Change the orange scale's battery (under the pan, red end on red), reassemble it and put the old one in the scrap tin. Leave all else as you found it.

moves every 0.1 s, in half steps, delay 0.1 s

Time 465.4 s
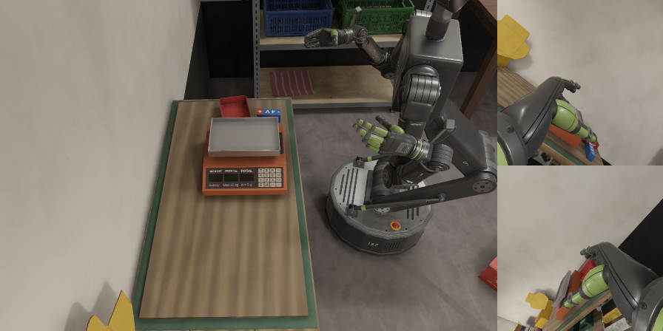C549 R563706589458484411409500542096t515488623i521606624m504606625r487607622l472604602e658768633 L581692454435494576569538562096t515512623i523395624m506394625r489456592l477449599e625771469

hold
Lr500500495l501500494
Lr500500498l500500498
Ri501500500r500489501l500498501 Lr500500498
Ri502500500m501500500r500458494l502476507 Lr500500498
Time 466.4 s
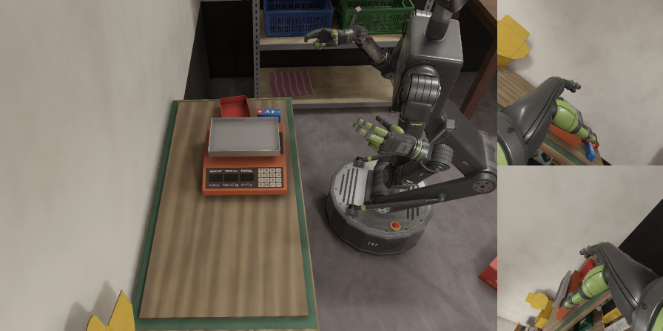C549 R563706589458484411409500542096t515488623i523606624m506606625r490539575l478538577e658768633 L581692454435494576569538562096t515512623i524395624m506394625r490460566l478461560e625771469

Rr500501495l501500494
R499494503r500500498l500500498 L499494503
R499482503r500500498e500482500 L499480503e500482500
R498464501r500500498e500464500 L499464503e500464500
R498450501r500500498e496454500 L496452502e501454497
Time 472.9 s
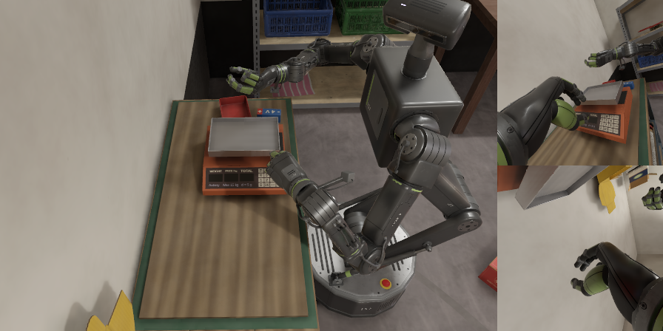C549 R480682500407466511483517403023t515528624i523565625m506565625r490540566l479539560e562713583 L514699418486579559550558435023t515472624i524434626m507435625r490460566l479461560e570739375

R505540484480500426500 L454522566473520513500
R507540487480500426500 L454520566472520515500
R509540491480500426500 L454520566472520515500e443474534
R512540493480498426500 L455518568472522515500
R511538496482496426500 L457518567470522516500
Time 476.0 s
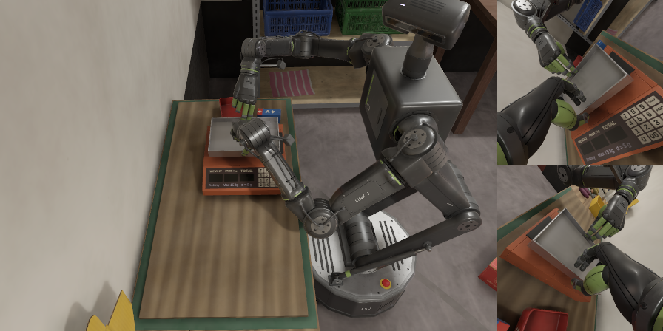C549 R488720496475596490500490401023t515528624i523565625m506565625r490540566l479539560e546702575 L489721457474596510500510401023t515472624i524434626m507435625r490460566l479461560e542724393

L504510498
R502504499 L502502499
R502504499
Li500500499
Ri501501501
hold
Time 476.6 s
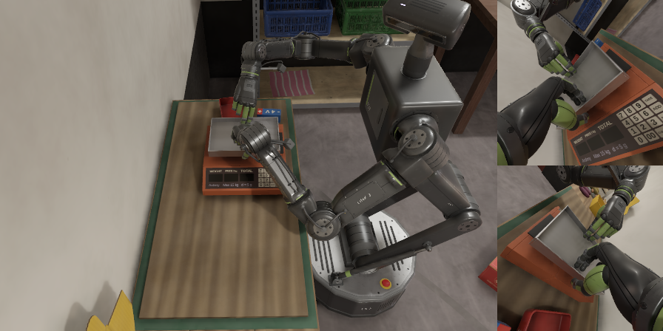C549 R488722495474596490500489401022t515528624i523565625m506565625r490540566l479539560e546703575 L489724457474596510500510401023t515472624i524434625m507435625r490460566l479461560e544726392

Ri501502501
hold
Rt500505500i501495500m500495500 Lt500495500i500503500m500505500
R503500501i500495500 L502498499
R503496501t500505500i500494500m500495500 L501496497t500495500m500505500
Rt500504500i500493500m500495500 Lt500496500i500504500m500505500
Rt500504500i500494500m500495500 Lt500496500m500505500
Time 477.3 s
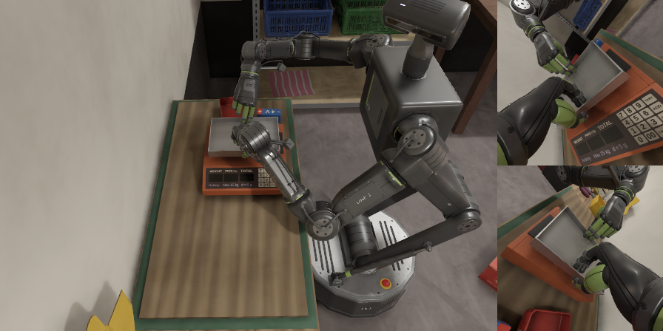C549 R488722496475596490500490401013t515533624i524560626m506560625r490540566l479539560e546703575 L489724457474596510500510401014t515467624i524436625m507440625r490460566l479461560e543726392

Rt500504500i500493500m500495500 Lt500496500i500503500m500505500
Rt500504500i500493499m500495500 Lt500496500i500504500m500505500
Rt500504500m500495500 Lt500496500i500504500m500506500
Rt500504500i499497499m500495500 Lt500496500i500504500m499500499
Rt500502500m500499499 Lt500496500i500504500
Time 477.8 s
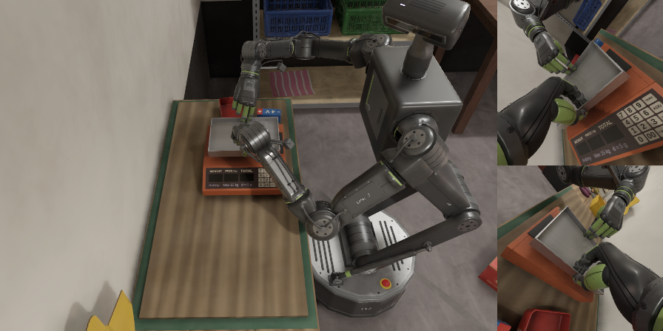C549 R488722495475596490500490401001t515538625i525553626m506554626r490540566l479539560e546703575 L489723457474596510500510401003t515462624i524442625m507445627r490460566l479461560e543725392

Rt500508497i498494498m500495497r500500499l500500499 Li500504500
Rt502516493i498490496m499492495r500500497l501500497 Lt500501500i500505500
Rt502522490i497487495m499489494 Li500505500
Rm499489494r500500497 Lt500493498i499502499m500502499
Rr500500497l501500497 Lt501484495i498505497m500506497r500500497l500500498
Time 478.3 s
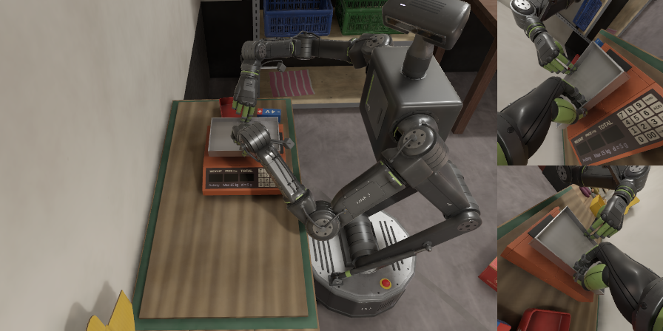C549 R488722496475596490500490401000t515540624i525552626m506553625r490540563l479539557e546703575 L489723457474596510500510401002t515461625i524446626m506444625r490460566l479461560e543725392

Lt502477490i497509495m500509495l501500497
Rr500500497 Lt503477490i498511495m499510495r500500497
Rr500500497l500500498 Lt502482493i498510496m499509496r500500497l501499497
Lt502486495i499508497m499507497r500500497
R502488499 L503488501r500500497l500500498
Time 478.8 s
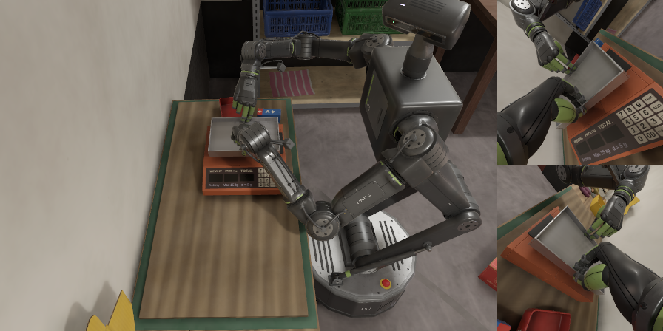C549 R488722496475596490500490401000t515540624i524552626m506552625r490540559l479539554e546703575 L489724457474596510500510401000t515458624i523445625m506444625r490460562l479460556e543725392

R502468499r500501498l500501498 L502468499r500500497l500500498
R502448487 L502450487t502484494l500500498
R504442466 L504442466t502482492i498510496m500509495r500499497l500499498e486474492
R507454434 L507454434t501485494i498508497m500507497l500499498
R509478404r499501499l500501499 L509478404t502483493i498509496m500508496
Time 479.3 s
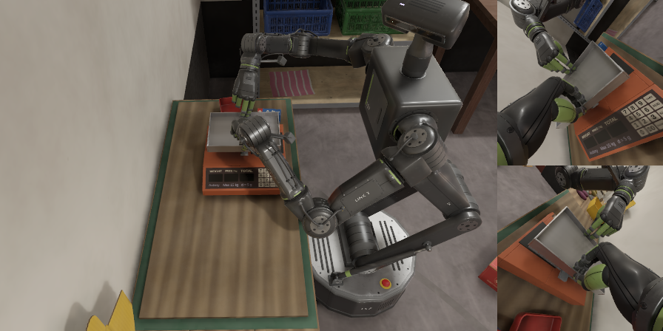C549 R488712491475596490500490401000t515539624i525551626m506552625r490541557l479540552e543700573 L489714452474596510500510401000t515458624i524445625m506444625r490460558l478460553e541721392

R510496385 L510496385t502481492i498510496m499509496r500499499l500499498e533490415
R511502382 L511502382t502479491i498511496m499511495e540488412
R512500384r500502499l500501500 L512500384r500499499
R511502387 L513502386r499499499e545486428
R511502387 L511502387r499498499e548476426
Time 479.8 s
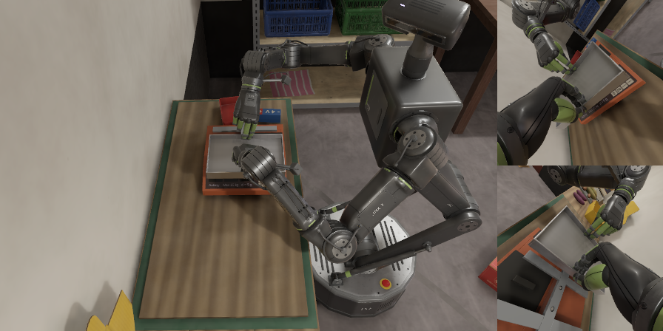C549 R491712461475596491500490400000t515539624i525551626m506552625r490542556l478542551e530699554 L491713422474596510500511401000t515458624i524445625m506445625r490458556l478459551e549719373

R510502385 L508500386
R510500385 L508500386
R511502387 L511502387e544470446
R510510390 L511508391e545468448
R510522394 L510520394
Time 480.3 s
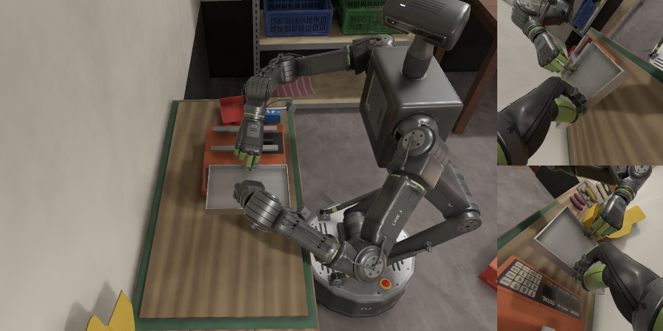C549 R493713430475596491500490400000t515539624i525551626m506552625r490543556l478542551e523696529 L493715391474596511500511401000t515458624i524445625m507445625r490457556l478458551e561713356

R509548413e504502429 L507546414
R506578440e504498466 L505576443
R502594471e505512488 L502594471
R501594493e510534497 L501594493
R502582504e512542500 L501580502
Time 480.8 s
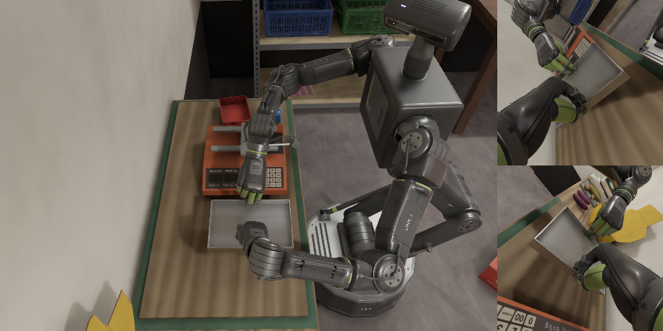C549 R494731412475596491500490400000t515539624i524551626m506552625r490543556l478542551e524697514 L494733373475596511500511401000t515458624i524445625m507445625r490457556l478458551e571713350

R502562504498500501500e510532501 L502560504
R504540503 L504538503
R504522503 L504520503
R502510504 L501510502
R502506504 L501506502
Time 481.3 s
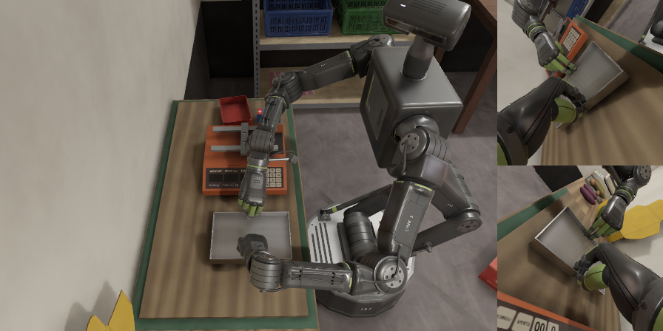C549 R494744412475596490500490401000t515539624i524551626m506552625r490543556l478542551e526704514 L494746373475596510500511401000t515458624i524446625m507445625r490457556l478458551e574719352

R502508504 L502504504
hold
L501506502
hold
Lt503478491i498508497m499511494
hold
Li498509496
Rt501511496i498494498m500496498 Lt502489496i499505498m499506497
R500506504t500501500i500499500m500499500 L502504504t500500499i500501500m499500500
R500502504t500498500i500502500m500502500 L502500504t500502500i500498500m500498500
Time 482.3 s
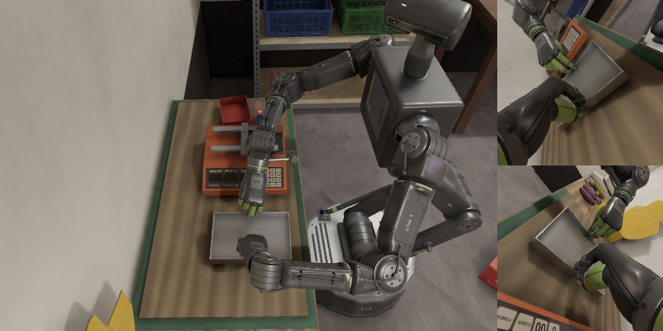C549 R494744412474596489500489401000t515539624i524551626m506552625r490543556l478542551e526705514 L494746373474596511500511401000t515458624i524446625m507445625r490457556l478458551e574719352

R500498504t500496500i500505500m500504500 L503494501t500504500i500495500m500496500
R502484504t500490499i500514499m500512499r500499502l500499501 L503492501t500511500i500489500m501489500r500501502l500501501
R502462504t500485500i501521500m500516500r500497503l500500503 Lt500522500i500479500m500480500r501503503l501502505
R502434504t500490500i499515499m500512500r500498506l500499503 Lt500518500i500485500m500485500r500501505l500501504
R501414506t500496500i499506500r500499504l501498506 Lt500511500m500492500r500501503l501502504
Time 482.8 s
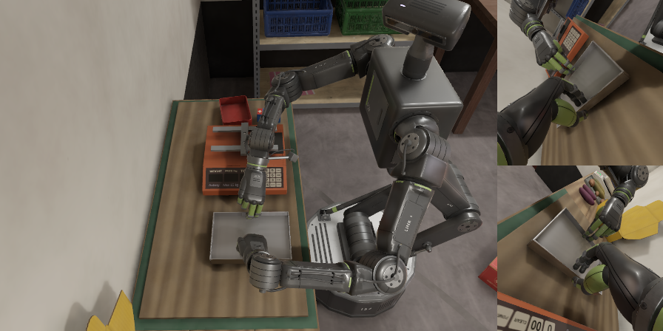C549 R494741412475596490500490401019t515529624i525563625m506563625r490542557l478541552e525703514 L494746373475596510500511401021t515470625i524434625m507433625r490458557l478460552e574719352

R496408525500500504500 L502486504r500499505l501501504
R489414559503500510500r500500502l500500503 L501468502r500501505l501501504
R482432592503500514500i500499500r500500502l500500502e490462576 L501448513500496500500r500501505l500499503
R479458615504502516500r500500502 L500436534502488499500l500500502
R476476623504502516500r500500502l501499502 L500438562503474496500
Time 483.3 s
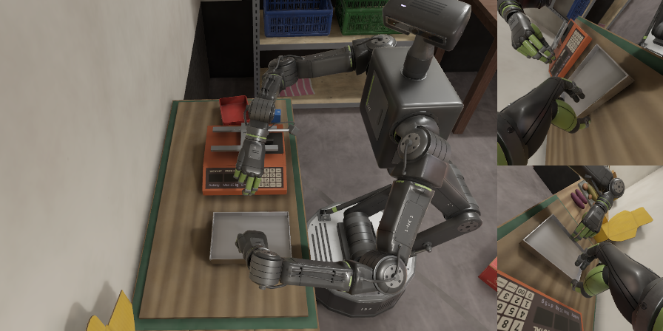C549 R491720423468594491501491400029t515525624i524569625m506569625r490541563l478540558e522692524 L494740374474596510501511401040t515481625i524426625m507425625r490460565l479461559e573717351

R476484623504500516500r500500502 L496450589503462494500
R476486623503500519500r500500502 L495462608505454493500
R476488623505502518500 L496470617507450492500
R475486621505502518500e538488598 L495472619507450492500
R475486621505502518500e544490592 L494472617507450492500
